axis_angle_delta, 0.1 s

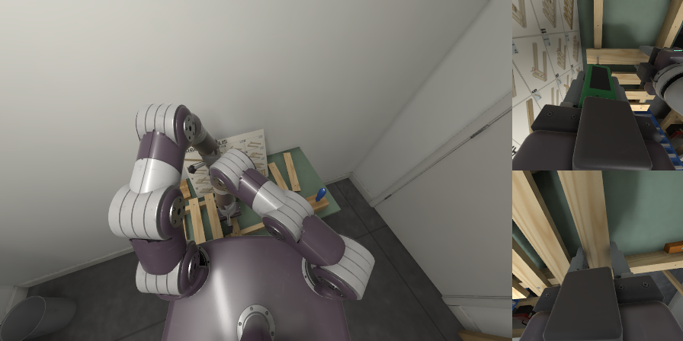R 299 118 61, 1 0 -100, 34 -94 0, 44. L 431 165 204, -1 -1 -100, -99 -17 1, 46. Base. Camera 10 1 902, 56 0 -83, 0 -100 0

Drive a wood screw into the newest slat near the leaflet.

right position: 0.1 0.0 -0.1; rotation: 0.14 0.92 0.38 0.2; gripper: 3.4
left position: 0.2 0.0 0.0; rotation: -0.22 0.11 -0.97 0.3; gripper: 3.6
base: 0.0 0.0 0.0
